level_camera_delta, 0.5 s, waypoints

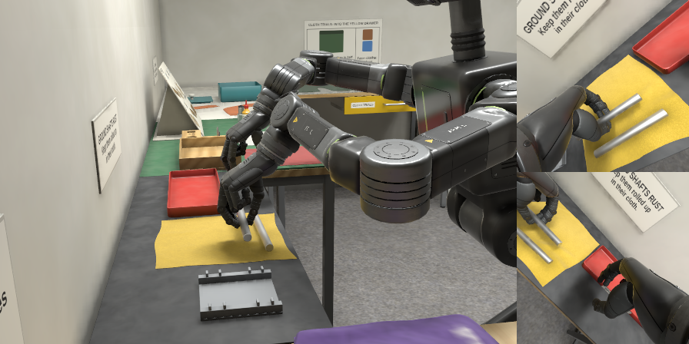R -39 330 1229, 0 100 0, -93 0 -36, 33, tips 15 23 124, 23 70 126, 7 70 125, -10 40 66, -21 39 59. L -41 367 996, 0 100 0, 99 0 12, 10, tips 15 -34 124, 24 -59 125, 7 -59 125, -10 -43 56, -22 -41 51. Base. Camera 1212, -1 26 96, 100 3 0

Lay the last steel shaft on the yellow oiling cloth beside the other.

R500500500500500500499t500500500i500500500m500500500r500500500l500500500 L503506518500500500490t502482493i498510496m499510496r500500500l501501501 B500500500
